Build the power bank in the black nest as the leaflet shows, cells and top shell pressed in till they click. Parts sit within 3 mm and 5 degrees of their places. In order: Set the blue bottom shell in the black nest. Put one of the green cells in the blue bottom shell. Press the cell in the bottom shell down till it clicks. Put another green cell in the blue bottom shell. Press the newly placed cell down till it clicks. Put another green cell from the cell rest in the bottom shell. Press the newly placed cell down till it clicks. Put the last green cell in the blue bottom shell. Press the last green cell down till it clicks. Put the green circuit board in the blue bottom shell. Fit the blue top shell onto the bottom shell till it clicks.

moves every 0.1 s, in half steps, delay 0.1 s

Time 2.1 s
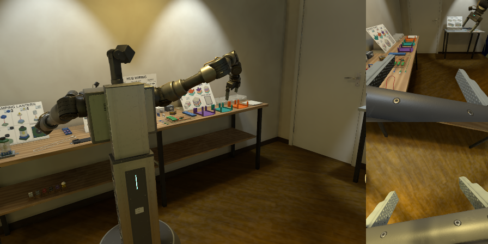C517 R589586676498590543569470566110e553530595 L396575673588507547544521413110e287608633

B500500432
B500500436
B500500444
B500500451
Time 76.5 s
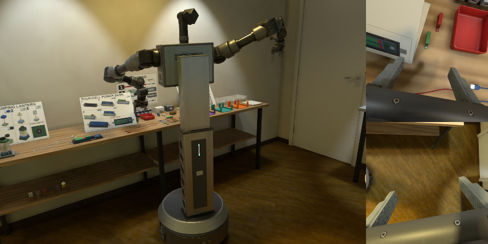C517 R684532768501590543572470562110e645476689 L407631778475587542586500551080e369544733

L598500562e601488610
L598500560500502500500e610474602
L598500558e614470591
L599500555e611482574
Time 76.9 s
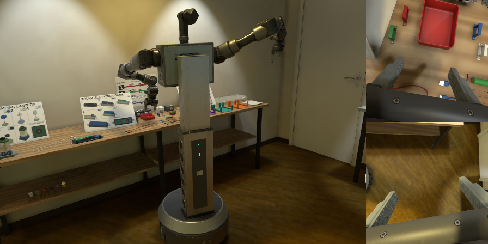C517 R685532768500590543572470562110e645477689 L428631791476587543587500550080e391540754

L601500553e615488561
L603502553500500500500e617488552
L601504551e611496539
L598508549502502500500
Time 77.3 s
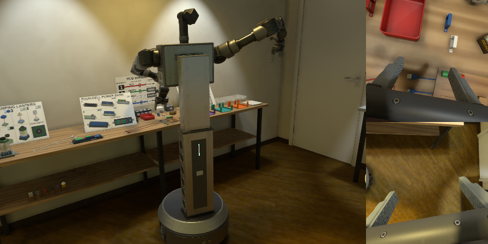C517 R685532768500590543572470562110e645476689 L449632803475587543586500550080e415538766

L583516542
L561524532
L534524518
L514512508
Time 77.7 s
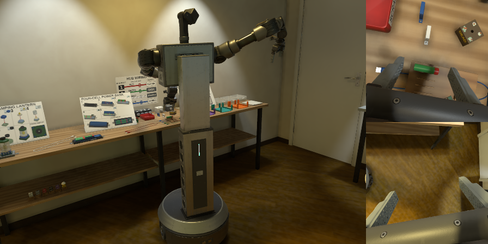C517 R685532768500590543572470562110e645476689 L463636810476587543587500550080e429542768

hold
hold
hold
hold
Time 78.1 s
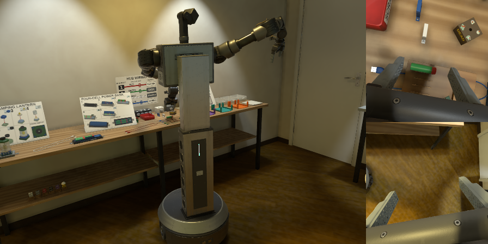C517 R685532768500590544572470562110e645476689 L463636810476587543587499549080e430543768

L498502500
hold
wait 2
L500520500500500502500
L500540500
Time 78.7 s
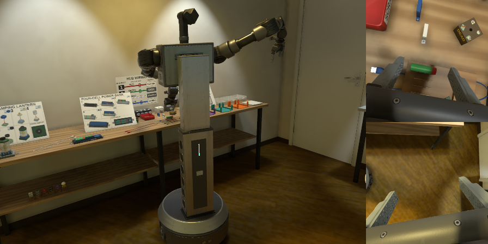C517 R685532768500590544572470562110e645476689 L463637810476587543587499549080e430544767

L500550500
L500548500
L500538500500502500500
L500530500
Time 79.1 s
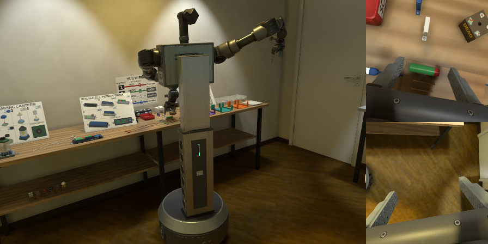C517 R685532768500590543572470562110e645476689 L463647810475587543587500549080e432550765

L500522500
L500518498
hold
hold
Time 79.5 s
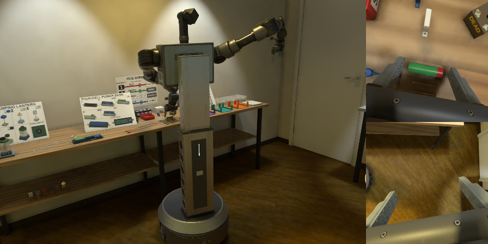C517 R685532768500590543572470562110e645476689 L463651810475587543587501549080e433553764

L500500500
hold
L500500500500500500460
L500500500500500500460
L500500500500500500460
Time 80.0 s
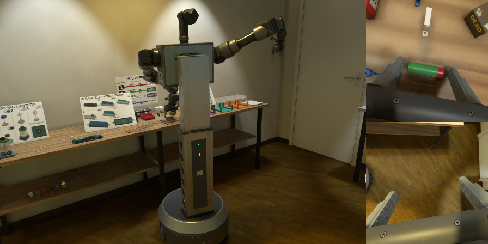C517 R685532768500590544572470562110e645476689 L463651810475587544587500549074e433553764

L500500500500500500460
L500500500500500500490
L500500500500500500490
L500496500500500500490
L498480498
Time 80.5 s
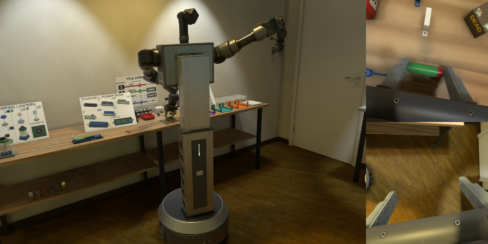C517 R685532768500590543572470562110e645476689 L463651810475587543587501549064e433553764

L495460497
L482438491e472456513
L466426482498498500500e456444514
L439430468
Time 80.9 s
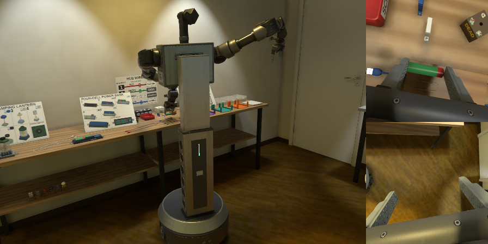C517 R685532768500590543572470562110e645477689 L460640808475587543587500549064e427544767

L419446456
L407468448498498502500
L403482444
L400492443
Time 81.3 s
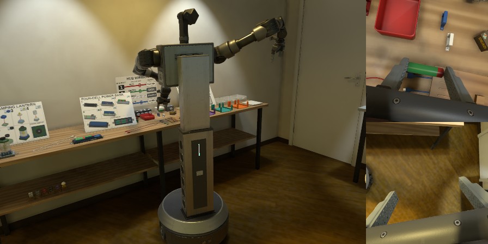C517 R684532768500590544572470562110e645477689 L442632798474587543587501550064e409538764

L400496443
L404500442498498500500e411484457
L404500440
L405500438498500502500
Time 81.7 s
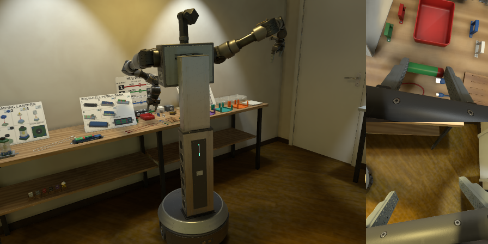C517 R685532768500590543572470562110e645476689 L422631786474587542586502550064e389535754

L405500436498500502500
L407500435
L409500435498498500500
L411502433
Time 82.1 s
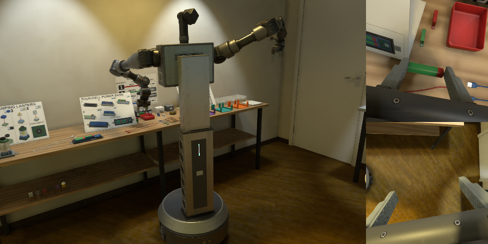C517 R685532768500590544572470562110e645477689 L402631772472587541586504551064e370534738

L410500429e409500366
L412500427e417498354
L416498428500500500500e433492356
L416500426498500502500
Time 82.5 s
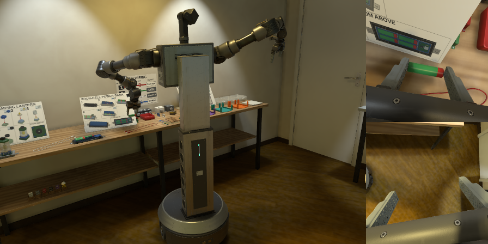C517 R684532768500590544572470562110e645477689 L384631757472587540586504551064e353533709

L419500425
L419500423e472490343
L421498421500500500500
L420498419
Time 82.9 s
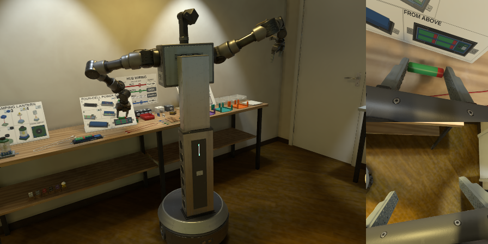C517 R685532768500590543572470562110e645476689 L367631741471588539586506552064e347530678

L424500418500498500500
L426500418498498502500
L426498416
L430500415
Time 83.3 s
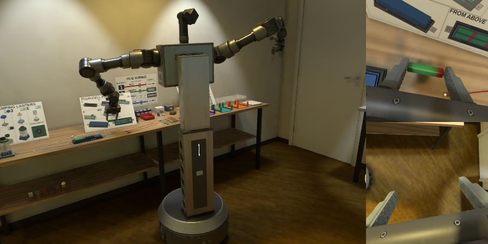C517 R684532768500590544572470562110e645477689 L351631724470588538585507552064e349524656

L429500413
L431502413
L431504411498498502500
L433512412
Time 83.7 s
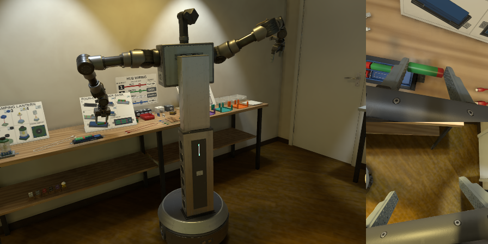C517 R685532768500590544572470562110e645477689 L337632705469587537585507553064e353519642

L436520414
L442532427
L453542439498498500500e486510525
L471548463e483520540
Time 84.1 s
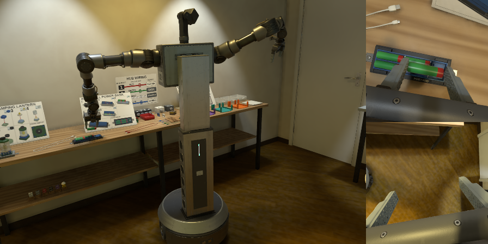C517 R685532767500590544572470562110e645476689 L325638689469588537584508553064e353518641

L487544482
L495526493
R500500502
hold
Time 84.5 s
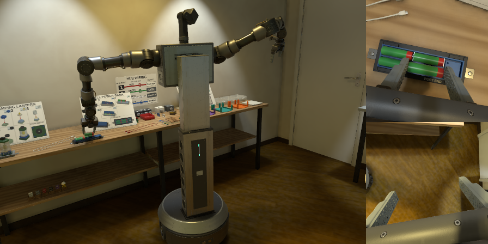C517 R684532768500590543572470562110e645476689 L323644687468588536584508553064e351522646

R502500498 L502498502
L502502502
L502510502500502502500
L504520501
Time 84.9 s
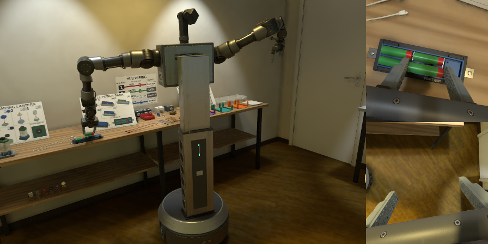C517 R685532768500590544572470562110e645476689 L323645687468587536584509553064e351522647

L504522501
L502518500
L502510502
L502504502
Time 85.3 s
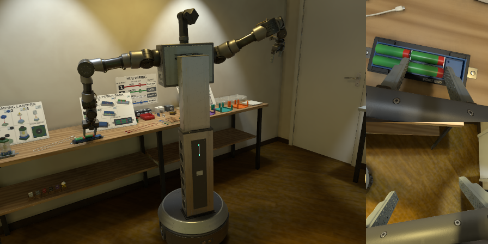C517 R684532768500590544572470562110e645476689 L324648687468587537585509553064e350526650

L502504502
L502506502
hold
hold
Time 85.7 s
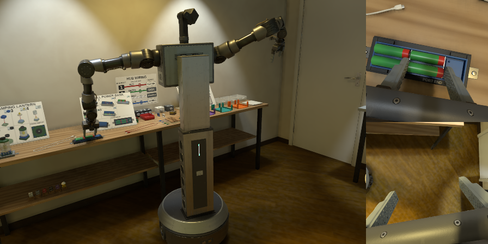C517 R684532768500590544572470562110e645476689 L324649687468587536584509553064e350526651

hold
L502500502500502500516
hold
hold
L502500502500500498500
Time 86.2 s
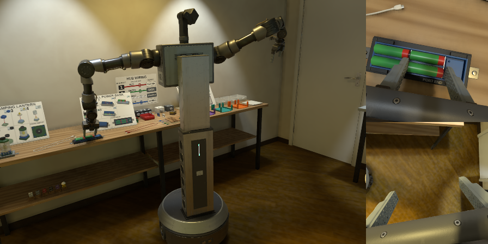C517 R684532768500590544572470562110e645476689 L324649687468587537585509552079e350527651

hold
hold
L500498498
L500490500505500493500
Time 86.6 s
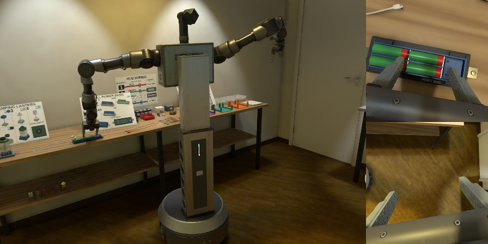C517 R684532768500590544572470562110e645476689 L324649687468588536585509552080e350526650

L503482506509498484500
L517486515
L533496523503500495500
L541504527
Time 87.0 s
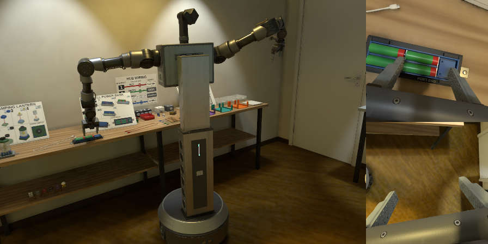C517 R684532768500590544572470562110e645476689 L328647690474588540585500553080e351524649

L537508524
L523516516
L509522506
R498500500 L500524500
